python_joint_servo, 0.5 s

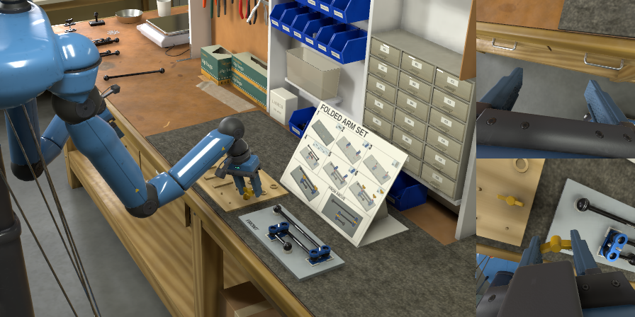R joints -1 18 102 -3 -105 -27, 580 -221 96, 26 -5 -96, 42 -89 16, 45. L joints 29 -12 132 0 -85 146, 419 402 101, 51 29 -81, 0 -94 -33, 94. Torso joints 807. Base. Camera -434 -1686 1192, 48 73 -48, 83 -55 0
right.servo_j([-0.014, 0.317, 1.785, -0.057, -1.835, -0.471])
right.gripper.move(0.045)
left.servo_j([0.501, -0.201, 2.305, -0.004, -1.477, 2.549])
left.gripper.move(0.094)
torso.move(0.807)
base.move(0.000, 0.000, 0.000)

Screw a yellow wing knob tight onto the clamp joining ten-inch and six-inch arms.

right.servo_j([0.193, 0.282, 1.802, -0.005, -1.659, -1.244])
right.gripper.move(0.035)
left.servo_j([0.500, -0.201, 2.304, -0.005, -1.477, 2.549])
